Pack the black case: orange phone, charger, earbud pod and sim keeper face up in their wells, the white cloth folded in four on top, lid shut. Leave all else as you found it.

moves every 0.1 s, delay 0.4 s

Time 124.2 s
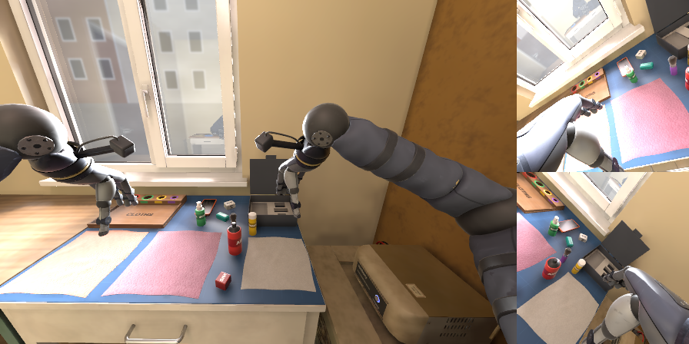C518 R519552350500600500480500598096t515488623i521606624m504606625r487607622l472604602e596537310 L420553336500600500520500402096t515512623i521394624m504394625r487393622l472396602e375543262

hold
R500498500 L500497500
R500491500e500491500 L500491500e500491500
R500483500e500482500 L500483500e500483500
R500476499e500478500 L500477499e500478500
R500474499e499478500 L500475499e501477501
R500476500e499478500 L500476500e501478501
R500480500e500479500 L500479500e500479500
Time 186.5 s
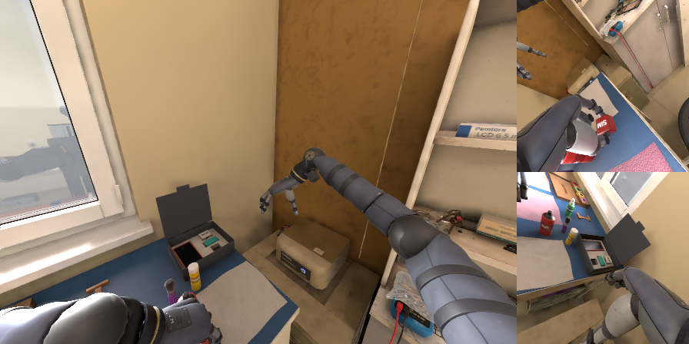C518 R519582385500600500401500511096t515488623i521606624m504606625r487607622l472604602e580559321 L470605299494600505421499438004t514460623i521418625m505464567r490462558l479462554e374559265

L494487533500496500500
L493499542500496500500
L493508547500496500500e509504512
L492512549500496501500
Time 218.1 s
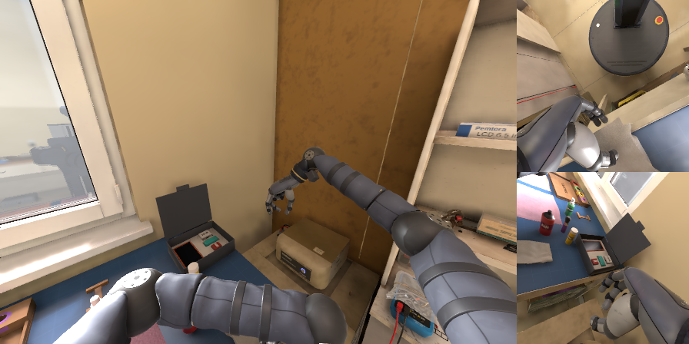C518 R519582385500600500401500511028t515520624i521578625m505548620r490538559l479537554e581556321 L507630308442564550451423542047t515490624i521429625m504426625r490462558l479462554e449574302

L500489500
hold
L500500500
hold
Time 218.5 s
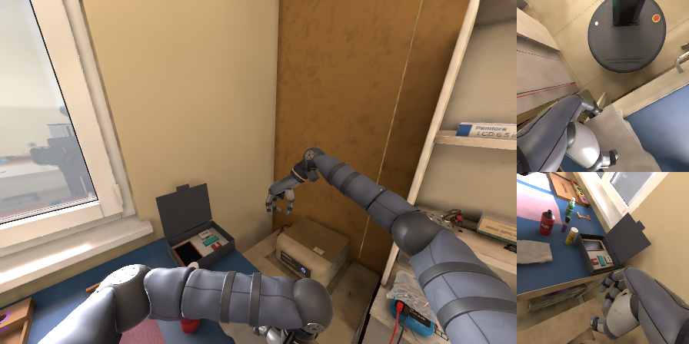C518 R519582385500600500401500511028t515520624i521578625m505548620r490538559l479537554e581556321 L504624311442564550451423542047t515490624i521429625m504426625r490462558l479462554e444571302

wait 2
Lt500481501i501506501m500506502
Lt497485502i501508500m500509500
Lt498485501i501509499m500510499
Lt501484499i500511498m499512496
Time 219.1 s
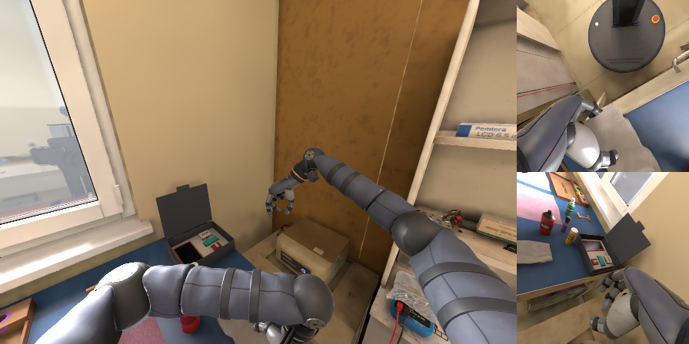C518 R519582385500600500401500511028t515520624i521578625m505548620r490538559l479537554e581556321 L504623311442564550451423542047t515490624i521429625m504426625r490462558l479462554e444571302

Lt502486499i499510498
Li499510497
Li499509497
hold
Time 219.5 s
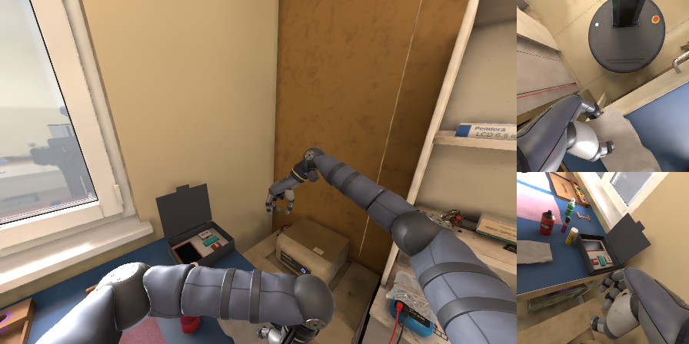C518 R519582385500600500401500511028t515520624i521578625m505548620r490538559l479537554e581556321 L504623311442564550451423542023t513473626i522438625m504433626r490462558l479462554e444571302

hold
hold
hold
hold
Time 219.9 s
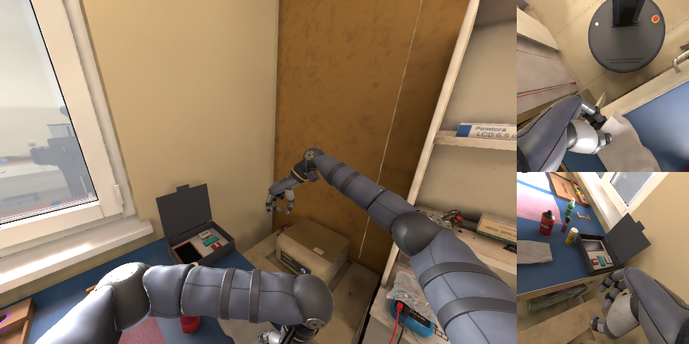C518 R519582385500600500401500511028t515520624i521578625m505548620r490538559l479537554e581556321 L504623311442564550451423542003t515462625i521449623m503441623r490462558l479462554e444571302

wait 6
Lm501509498
hold
Lm501509498
Lm501505498
hold
hold
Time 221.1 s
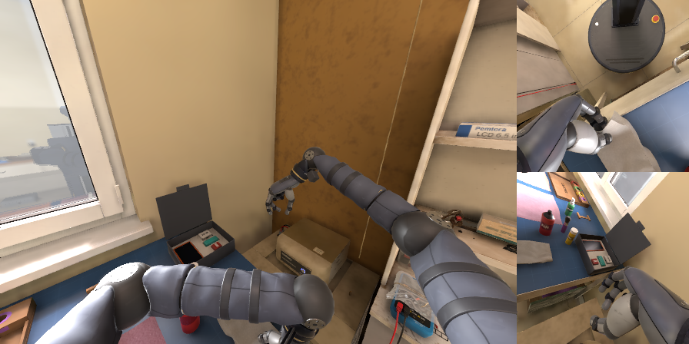C518 R519582385500600500401500511028t515520624i521578625m505548620r490538559l479537554e581556321 L504623311442564550451423542002t515463625i521450623m503443623r490462558l479462554e444571302

hold
hold
hold
L499494501497500496500
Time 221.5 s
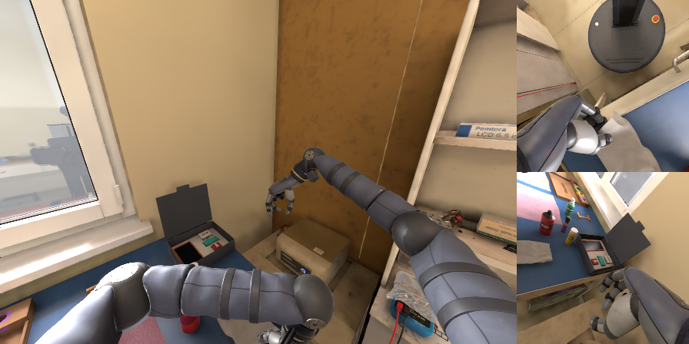C518 R519582385500600500401500511028t515520624i521578625m505548620r490538559l479537554e581556321 L504623311442564550451423542000t515464625i521450622m505451620r490462558l479462554e444571302

L497489503494500492500e483493500
L494485507491501489500e475487500
L491484510489501487500e473492499
L488485514488501487500
L485487516487502486500
L483489517487502486500
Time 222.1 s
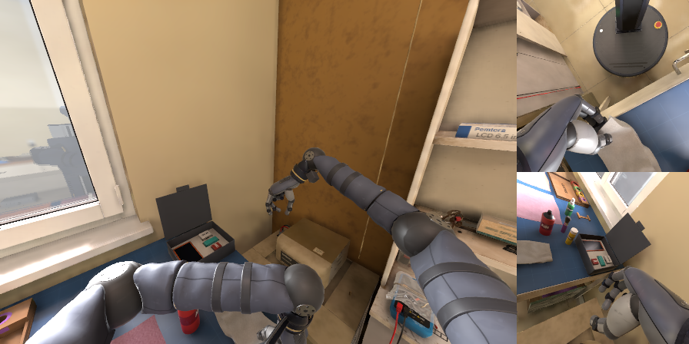C518 R519582385500600500401500511028t515520624i521578625m505548620r490538559l479537554e581556321 L503620312449574545444432548000t515464625i521450622m505451620r490462558l479462554e438569302

L483492517489502487500
L489495511493501492500
hold
hold
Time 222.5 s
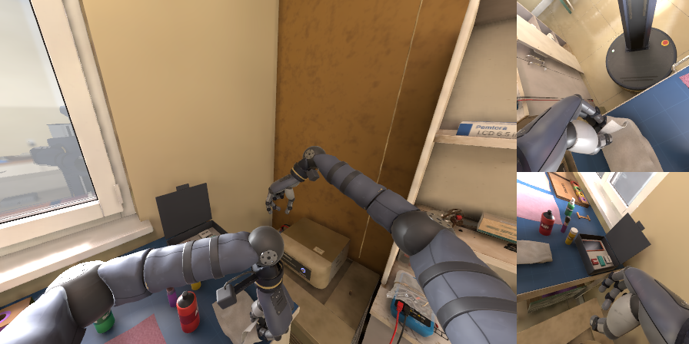C518 R519581385500600500401500511028t515520624i521578625m505548620r490538559l479537554e581556321 L498614317465588532435453559000t515464625i521450622m505451620r490462558l479462554e428569301

hold
hold
hold
hold
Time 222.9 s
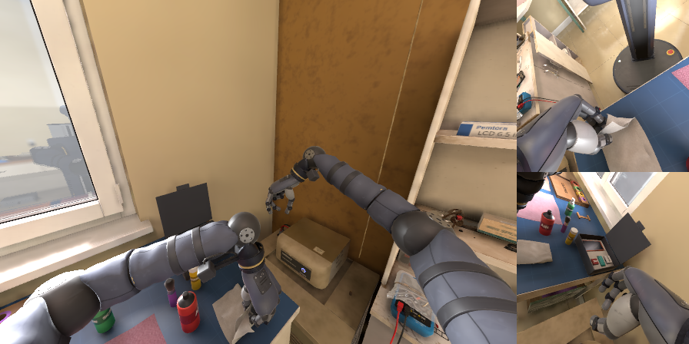C518 R519581385500600500401500511028t515520624i521578625m505548620r490538559l479537554e581556321 L495613321474594524431465564000t515464625i521450622m505451620r490462558l479462554e422572299

L493500508495501495500
L485500516489502489500
L480504519487502486500
L481507519487502486500
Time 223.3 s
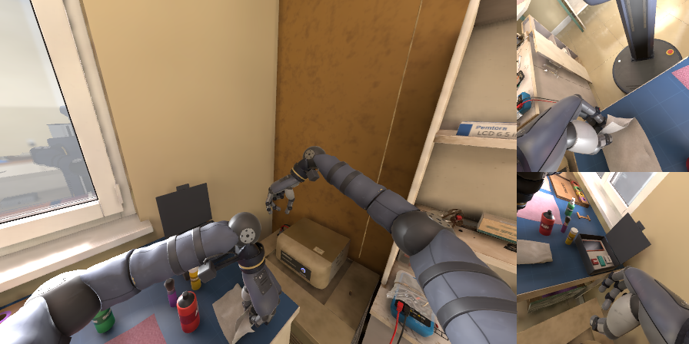C518 R519581385500600500401500511028t515520624i521578625m505548620r490538559l479537554e581556321 L495613321474593524431464564000t515464625i521450622m505451620r490462558l479462554e422572299

L483508517487502487500
L486508515489502489500
L487510513491501491500
L488512512493501493500
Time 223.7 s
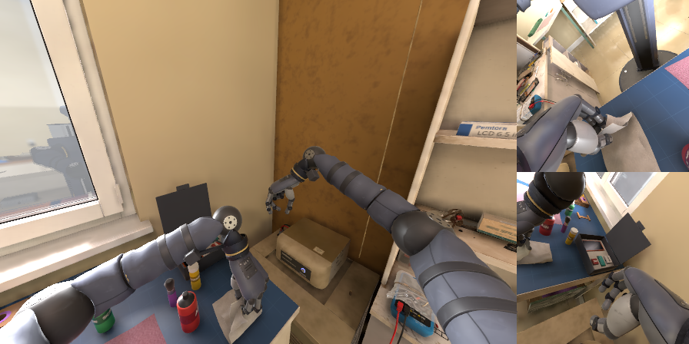C518 R519581385500600500401500511028t515520624i521578625m505548620r490538559l479537554e581556321 L489614328493599508429489570000t515464625i521450622m505451620r490462558l479462554e418578297

L489513511494501494500
L490513510495501495500
L494508506497501497500
hold
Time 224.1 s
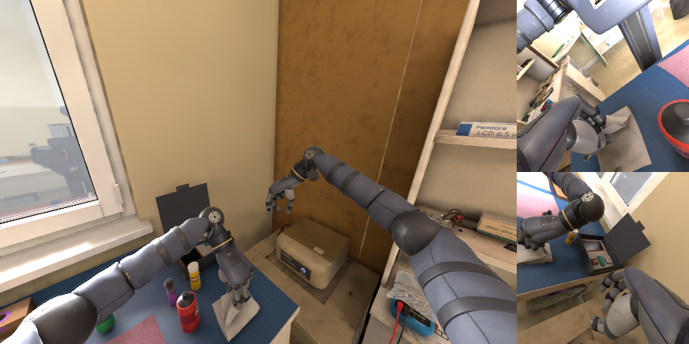C518 R519581385500600500401500511028t515520624i521578625m505548620r490538559l479537554e581556321 L483619333507599493431510571000t515464625i521450622m505451620r490462558l479462554e418583296

L500500500
hold
Li500491503m499489505
Li499493501m500491502
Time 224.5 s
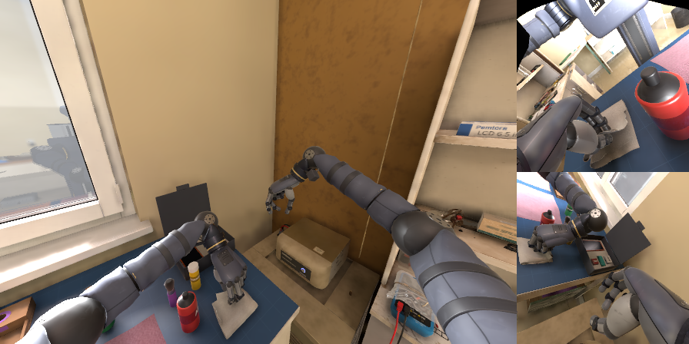C518 R519581385500600500401500511028t515520624i521578625m505548620r490538559l479537554e581556321 L481622336513598487432518571000t515464625i521450622m505451620r490462558l479462554e420585296

Li499490502m500491502
Li499489502m500491502
Li500488503m500489503
Li500488502m500490503
Li501490501m500490502
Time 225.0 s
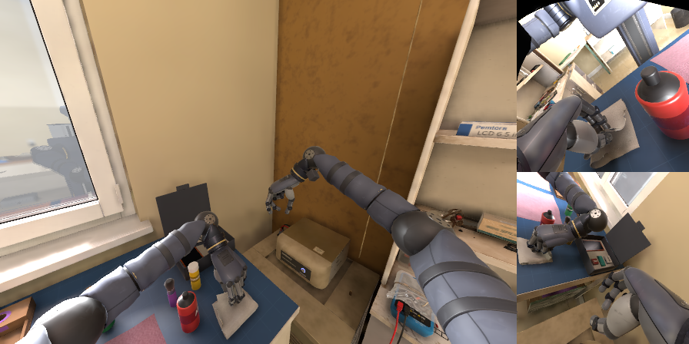C518 R519581385500600500401500511028t515520624i521578625m505548620r490538559l479537554e581556321 L481622336512598488432517572003t515461625i520443624m504443623r490462558l479462554e421585296

Li500491500m500490501
Li500491500m500491500
Li500491499m500491499
Li501491499m500491499
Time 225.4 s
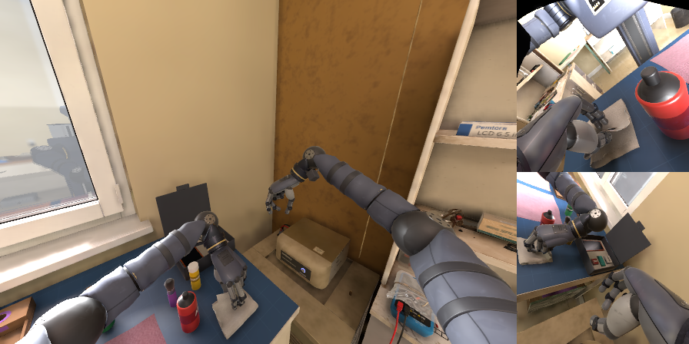C518 R519581385500600500401500511028t515520624i521578625m505548620r490538559l479537554e581556321 L481622336512599488432517572014t515461625i520430627m504432626r490462558l479462554e421585296

Li501491499m500490500
Li500492499m500490499
L499500501m500493499
L494498506
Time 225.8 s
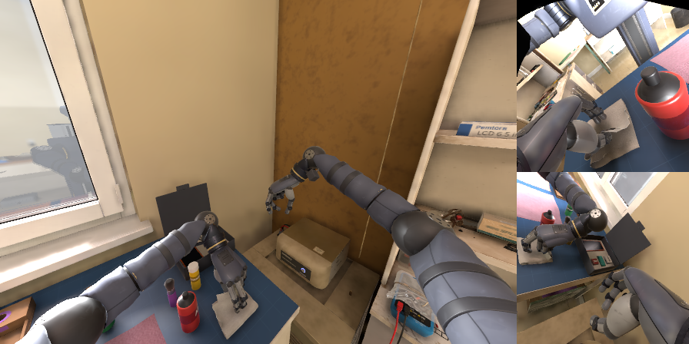C518 R519581385500600500401500511028t515520624i521578625m505548620r490538559l479537554e581556321 L481622336512599488432517571026t515461625i520418627m504420627r490462558l479462554e421585296

L489496512e504488504
L487491514e504482505
L490485511e502480505
L499477501501500502500e496483502
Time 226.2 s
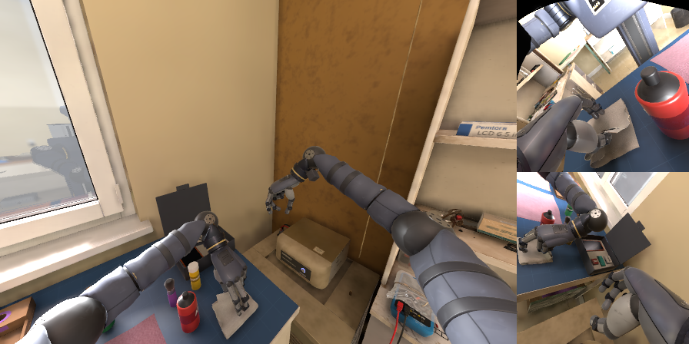C518 R519581385500600500401500511028t515520624i521578625m505548620r490538559l479537554e581556321 L480622336512598488432517571037t515461625i521408626m504408625r490462558l479462554e421585296

L508472491503500504500e491487500
L518481480507500506500e487493498
L525493473510500509500e488496497
L524500474509500508500e493499498
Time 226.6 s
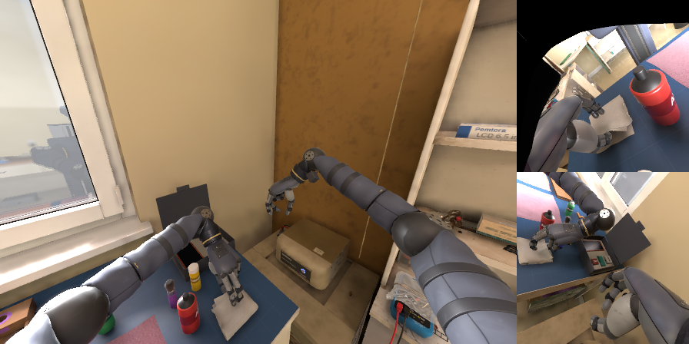C518 R519582385500600500401500511028t515520624i521578625m505548620r490538559l479537554e581556321 L476620341512598488432517571038t515461625i521408625m504407625r490462558l479462554e422579298

L518501481506500506500e497498499
L509501490
L503500497
hold
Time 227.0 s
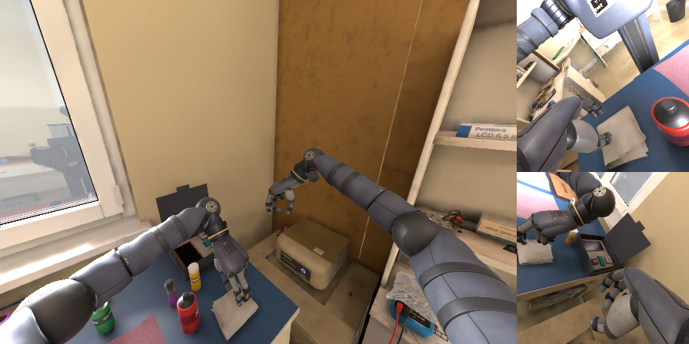C518 R519582385500600500401500511028t515520624i521578625m505548620r490538559l479537554e581556321 L482612334503600497431504573038t515461625i521408625m504407625r490462558l479462554e417575297

hold
L500510500
L500521499
L500524499
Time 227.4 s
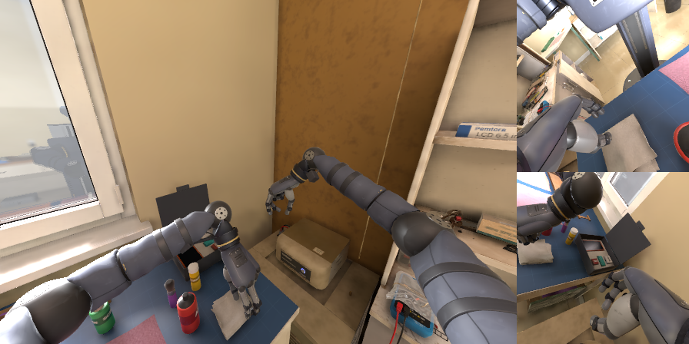C518 R519582385500600500401500511028t515520624i521578625m505548620r490538559l479537554e581556321 L487612329497600503431496573038t515461625i521408625m504407625r490462558l479462554e417574297

L500521499
L500518499
L500514500501500500500
L500508500
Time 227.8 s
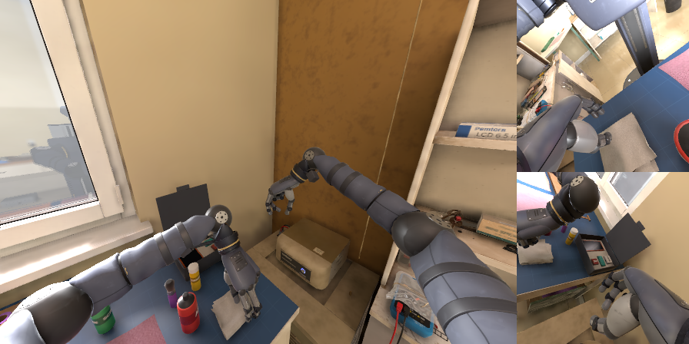C518 R519582385500600500401500511028t515520624i521578625m505548620r490538559l479537554e581556321 L487618329497600502431496573038t515461625i521408625m504407625r490462558l479462554e417578297

hold
hold
Li500507500m500508500
Li501514501m499511501
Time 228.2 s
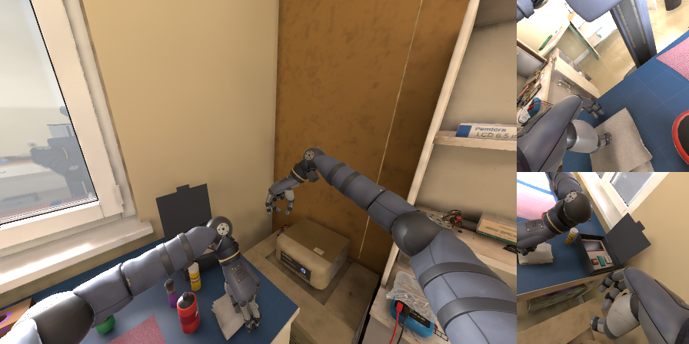C518 R519582385500600500401500511028t515520624i521578625m505548620r490538559l479537554e581556321 L487625329497600503431496573038t515461625i521408625m504407625r490462558l479462554e417581296

Li503506502m498506503
Li502510501m499509501
Li501512499m500511499
Li500513499m500513497
Li499511499m500511498
